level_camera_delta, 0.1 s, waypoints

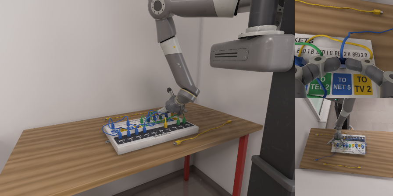R 116 328 981, -30 61 74, 89 -9 44, 7, tips 0 -18 159, 30 126 156, 0 12 161, -30 127 155. Base. Camera 404, 0 23 97, 100 1 0

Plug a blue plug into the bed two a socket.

R503503501495499505493t500510494i500500499m500484491r500500501 B501500500
